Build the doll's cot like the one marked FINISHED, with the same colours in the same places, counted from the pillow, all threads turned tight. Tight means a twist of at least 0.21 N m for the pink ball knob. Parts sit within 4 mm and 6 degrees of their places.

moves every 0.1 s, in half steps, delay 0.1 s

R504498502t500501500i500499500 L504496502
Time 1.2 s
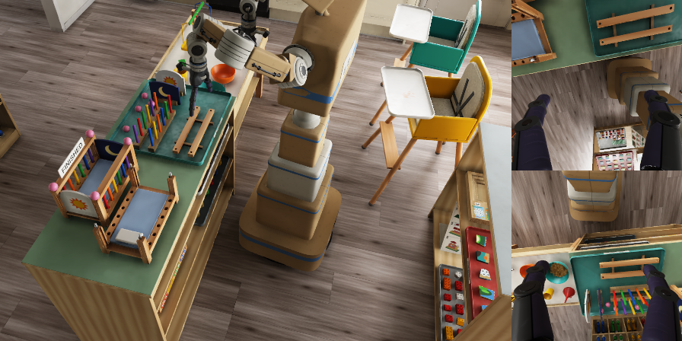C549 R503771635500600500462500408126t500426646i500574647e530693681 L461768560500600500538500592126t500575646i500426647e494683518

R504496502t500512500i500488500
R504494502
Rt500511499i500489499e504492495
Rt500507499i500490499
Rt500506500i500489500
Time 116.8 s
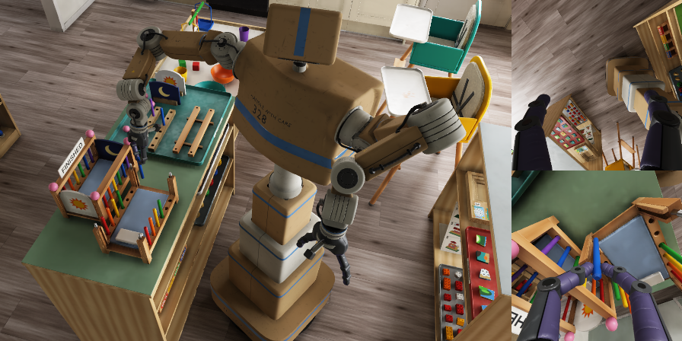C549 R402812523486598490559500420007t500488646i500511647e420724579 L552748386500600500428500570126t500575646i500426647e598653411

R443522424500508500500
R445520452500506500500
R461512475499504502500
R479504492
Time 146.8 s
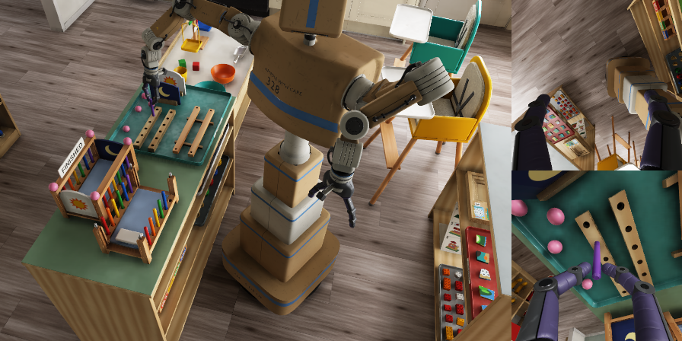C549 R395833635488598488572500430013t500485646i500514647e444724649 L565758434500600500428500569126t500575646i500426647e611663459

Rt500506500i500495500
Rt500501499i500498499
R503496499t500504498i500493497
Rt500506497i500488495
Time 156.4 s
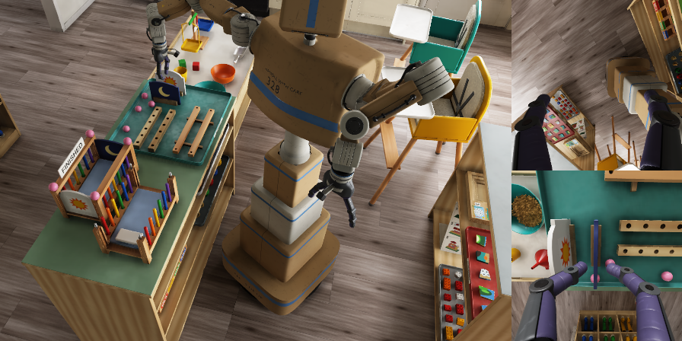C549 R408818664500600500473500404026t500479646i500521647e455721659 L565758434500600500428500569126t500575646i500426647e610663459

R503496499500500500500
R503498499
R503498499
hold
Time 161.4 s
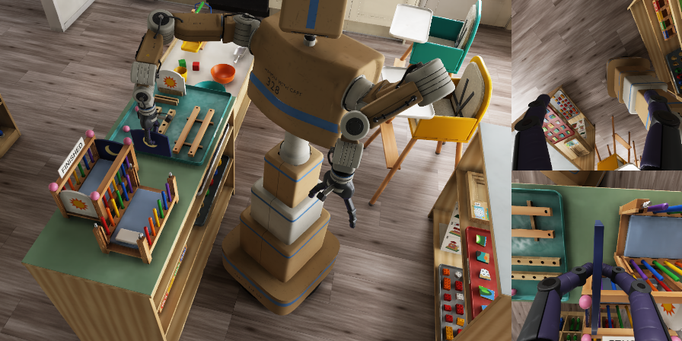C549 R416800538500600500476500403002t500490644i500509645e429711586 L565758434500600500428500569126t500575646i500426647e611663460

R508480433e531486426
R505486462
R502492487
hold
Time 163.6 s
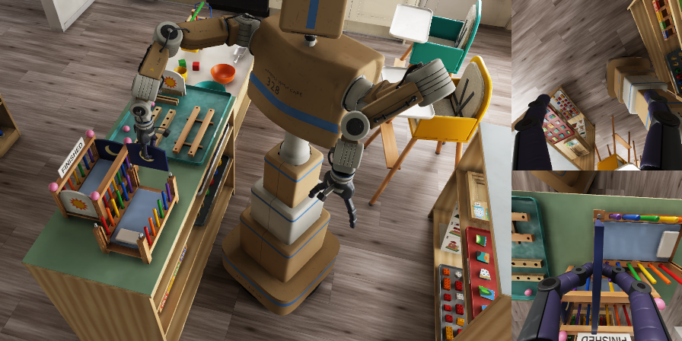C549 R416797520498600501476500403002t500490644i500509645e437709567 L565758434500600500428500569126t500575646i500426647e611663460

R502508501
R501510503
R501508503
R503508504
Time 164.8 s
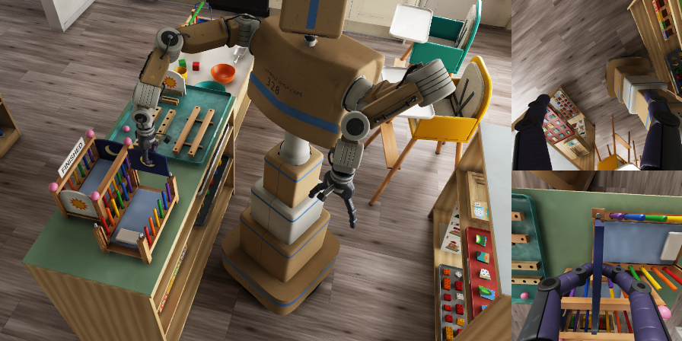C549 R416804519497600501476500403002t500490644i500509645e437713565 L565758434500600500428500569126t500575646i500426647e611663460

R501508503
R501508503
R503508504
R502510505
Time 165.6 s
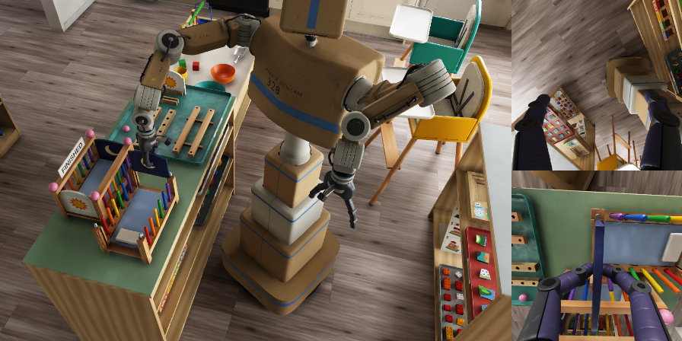C549 R416806519497600501476500403002t500490644i500509645e437714565 L565758434500600500428500569126t500575646i500426647e611663460

hold
hold
R503498504
R503500504
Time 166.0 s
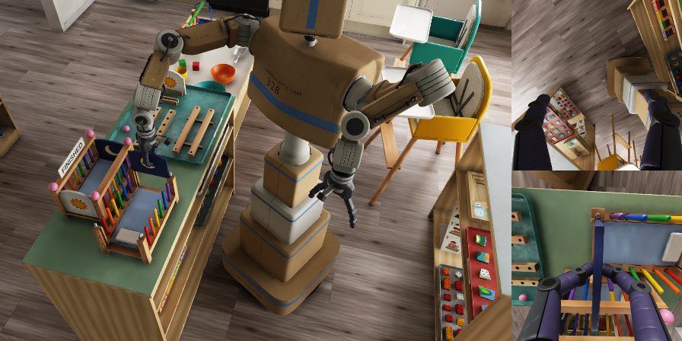C549 R416806519497600501476500403002t500490644i500509645e437714565 L565758434500600500428500569126t500575646i500426647e611663460

R503504504
R503504504498498499500
R503504504
hold
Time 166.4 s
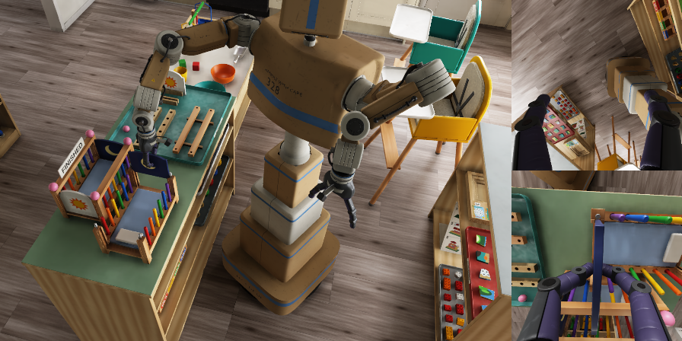C549 R417807519497600500476500403002t500490644i500509645e437715565 L565758434500600500428500569126t500575646i500426647e611663460

hold
hold
R501506503
R501516503
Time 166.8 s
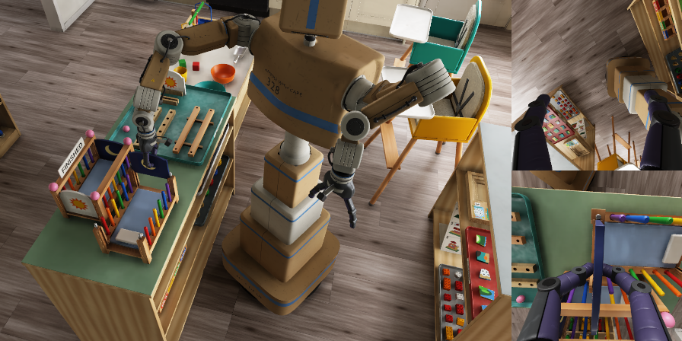C549 R417808519498600500477500403002t500490644i500509645e437715565 L565758434500600500428500569126t500575646i500426647e611663460

R503524504501500503500
R503528504
R501538503
R501548503
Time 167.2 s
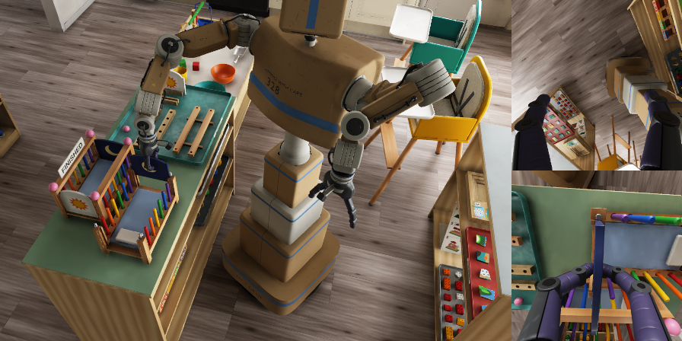C549 R417812519497600501477500403002t500490644i500509645e437719564 L565758434500600500428500569126t500575646i500426647e611663460

R501554503
R500554504
R503552504
R503548504t500514494i500479489
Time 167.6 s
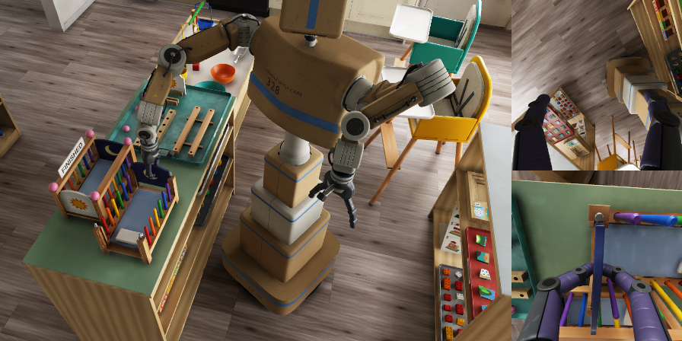C549 R416824519497600501477500403002t500490644i500508645e439727562 L565758434500600500428500569126t500575646i500426647e611663460

R503536504t500505498i500492497
R501522503t500499500i500501500
R501508503t500497500i500503500
Rt500496500i500504500
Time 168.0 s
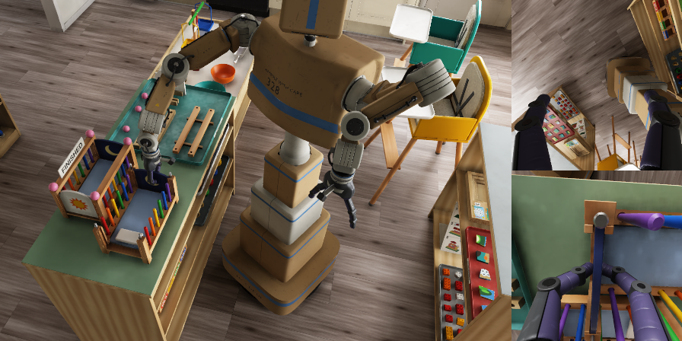C549 R416832519497600501477500403004t500489645i500509645e442733560 L565758434500600500428500569126t500575646i500426647e611663460

R503498504
Rt500498500i500503500
R502494505t500497500i500504500
R502474505t500497501i500504501
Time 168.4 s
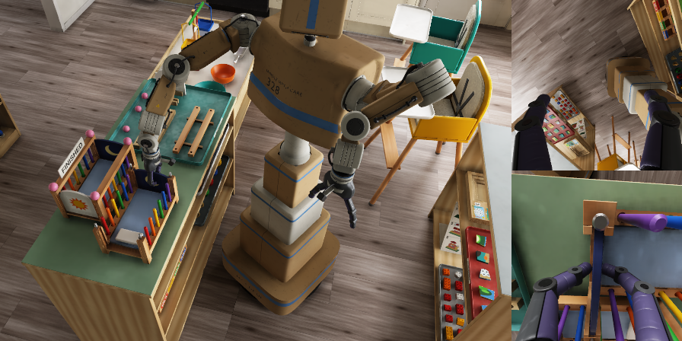C549 R416833519497600501477500403012t500485645i500513645e442733560 L565758434500600500428500569126t500575646i500426647e611663460

R501450503t500497501i500504501
R503420504i500503501
R503402508t500496500i500504501e479430517
R501414525i500504501
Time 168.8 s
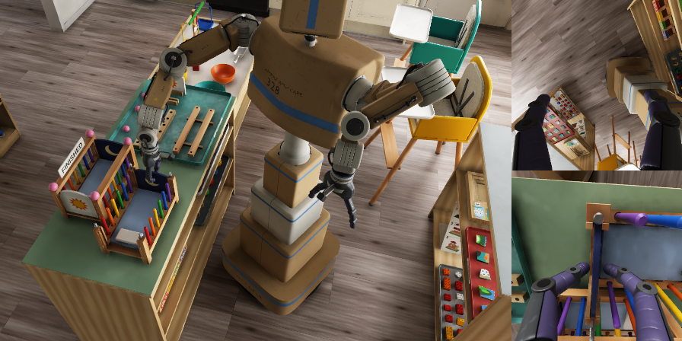C549 R416824519496600500477499403019t500482646i500517646e439727562 L565758434500600500428500569126t500575646i500426647e611663460

R500438547
R501466578
R499484604i500501500
R499496619500502500500
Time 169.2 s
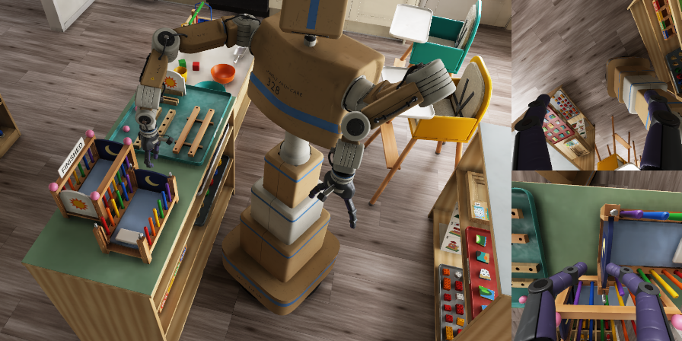C549 R416810527496600500477499403026t500479646i500521647e433716574 L565758434500600500428500569126t500575646i500426647e611663460

R501498620
R501500620502500501500e487494602
R501502620e496492598
R499502619502500501500e503496601
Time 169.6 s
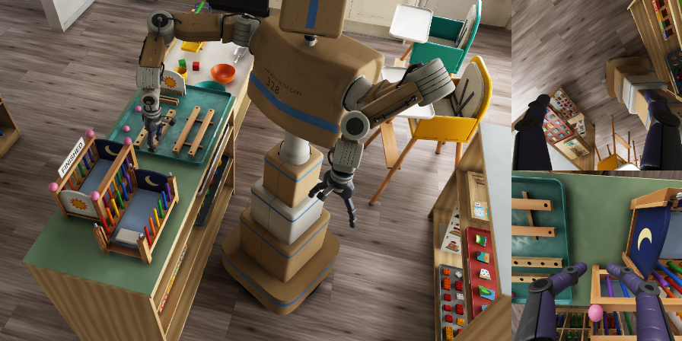C549 R416810551495600500476499403026t500478646i500521647e427715597 L565758434500600500428500569126t500575646i500426647e611663460

R501502615e510506604
R501504615502500501500
R501504615
R500506617502500501500
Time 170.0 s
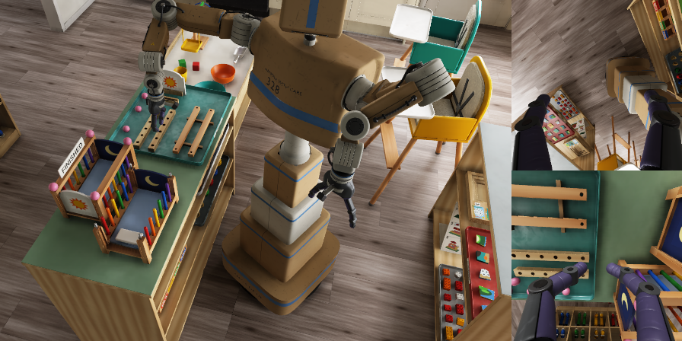C549 R415811575494600500476499403026t500478646i500521647e429715620 L565758434500600500428500569126t500575646i500426647e611663459

R501506615
R501504615501502503500
R501504618
R501504615
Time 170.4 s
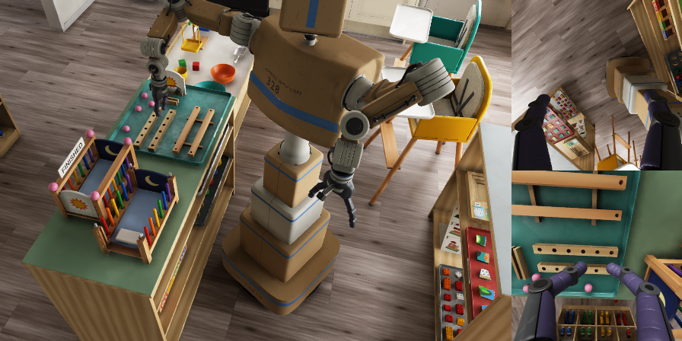C549 R415813599494600501476499403026t500478646i500521647e438719642 L565758434500600500428500569126t500575646i500426647e611663459

R501506615502500501500
R500504613503500504500
R501504615
R501504618
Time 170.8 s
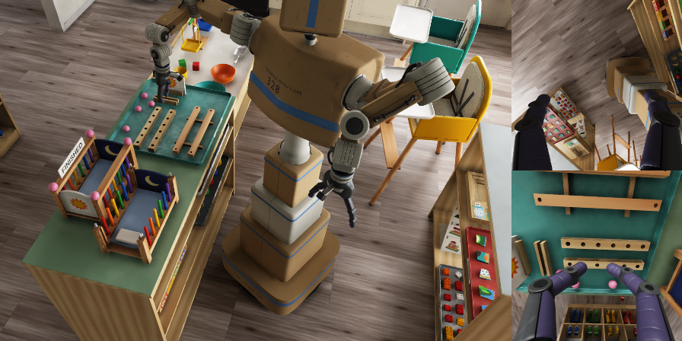C549 R414815622493600501475499403026t500478646i500521647e452724657 L565758434500600500428500569126t500575646i500426647e611663459

R501506618
R501504614503500504500
R501504615
R500504613
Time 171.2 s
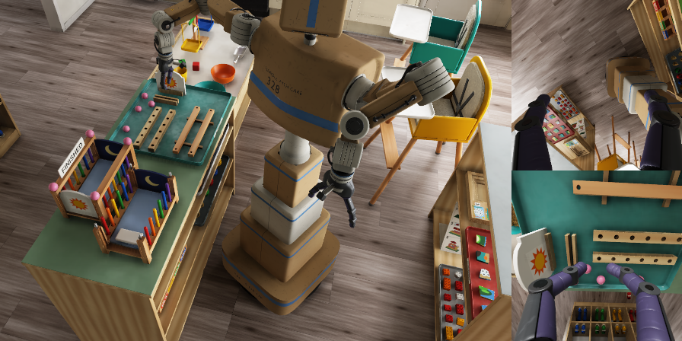C549 R414816646492600501475499403026t500478646i500521647e464726665 L565758434500600500428500569126t500575646i500426647e610663459

R500504613501500503500
R500504613
R500504606
R502502580503500504500
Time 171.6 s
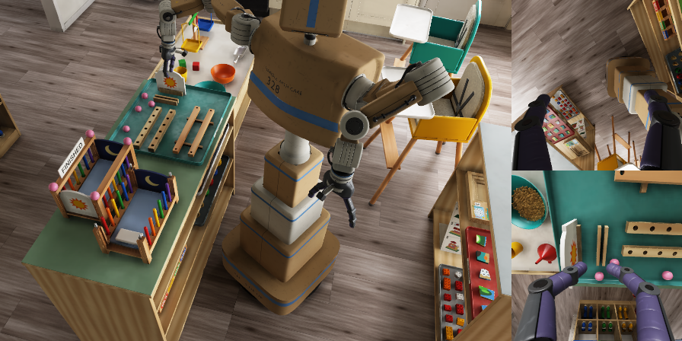C549 R413818670491600501475499403026t500478646i500521647e468725668 L565758434500600500428500569126t500575646i500426647e610663459

R503500555
R503498526
hold
hold
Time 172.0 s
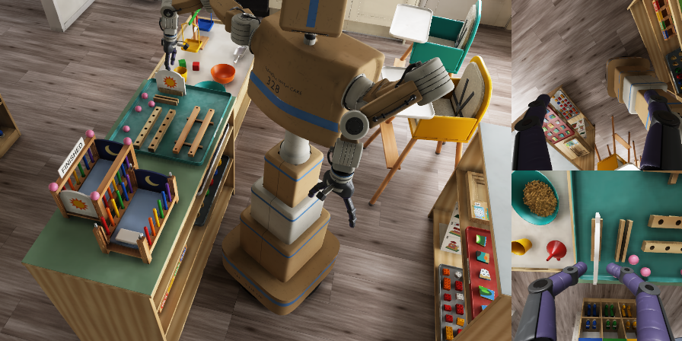C549 R413818683490599502475499403026t500478646i500521647e466724667 L565758434500600500428500569126t500575646i500426647e610663459

hold
hold
hold
R504496497
hold
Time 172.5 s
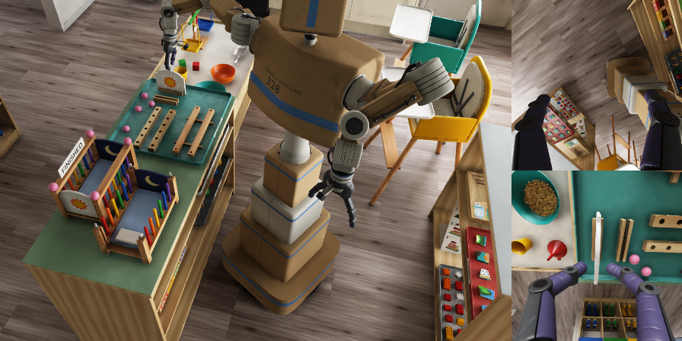C549 R413818683490599502475500403026t500478646i500521647e466724667 L565758434500600500428500569126t500575646i500426647e610663459

R504496497
hold
hold
R504516502t500504500i500495500
R504538502
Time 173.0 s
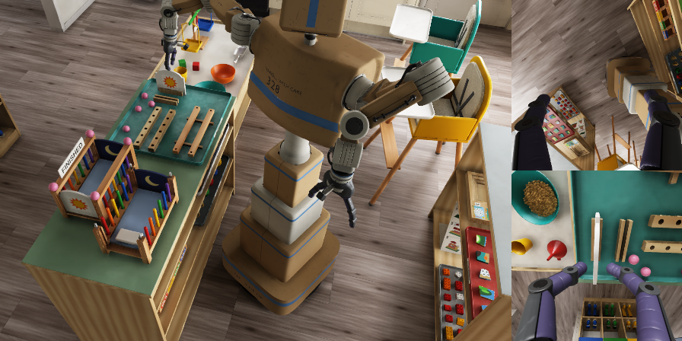C549 R413818682490599503475500403026t500478646i500521647e467724667 L565758434500600500428500569126t500575646i500426647e610663459

R503558499t500504500
R503566499500500500500t500504499i500492498
R503554499t500499500i500499499
R496532509503500504500t500500501i500501500e496538489
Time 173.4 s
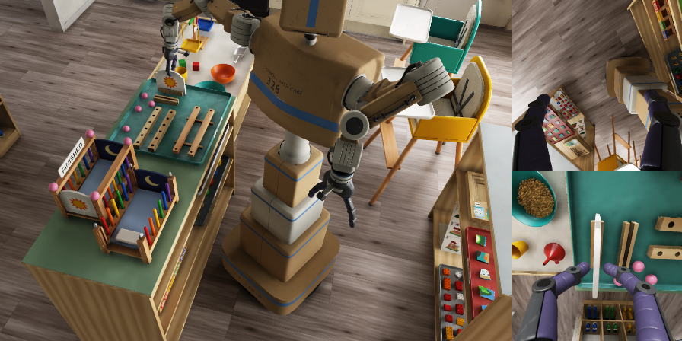C549 R413830682490599502475500403016t500483646i500516647e463729664 L565758434500600500428500569126t500575646i500426647e610663459

R498520510t500500501i500502501e511566492
R507526499498500499500e509574482
R512530488497500496500e496554480
R505524494e493530481
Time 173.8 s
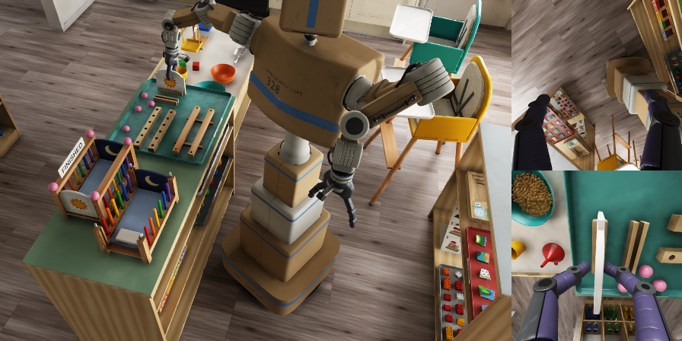C549 R412837683489599503475500403016t500483646i500516647e463740662 L565758434500600500428500569126t500575646i500426647e611663459

R503516499t500505500i500495500e493524486
R503508499e496518489
Rt500505500i500495500e499512493
R503498499t500506500i500494500
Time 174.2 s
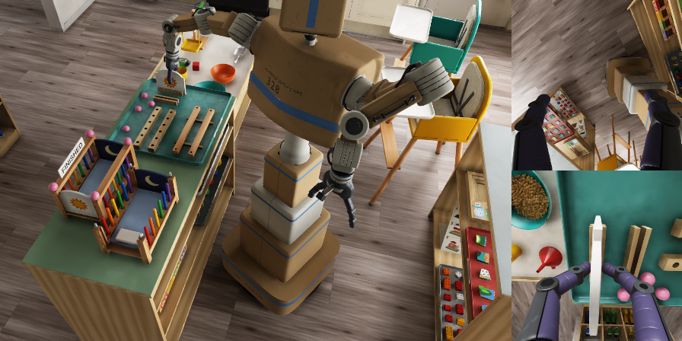C549 R413841682490599503475500403009t500487646i500513647e462746659 L565758434501600500428500569126t500575646i500426647e610663459

Ri500494500
Rt500504498i500493497
Rt500512494i500481490
Rt500519488i500470481
